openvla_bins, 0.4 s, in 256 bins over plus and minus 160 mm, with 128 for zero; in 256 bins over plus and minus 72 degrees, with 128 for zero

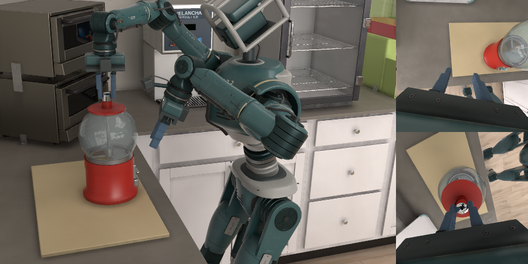R -270 -112 1532, -2 94 35, 98 -5 18, 27. L -112 19 1351, -44 85 29, -5 -34 94, 50. Base. Camera 1672, 2 -94 -34

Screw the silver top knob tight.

128 128 128 128 90 114 98 128 128 128 128 128 128 116 128 128 128
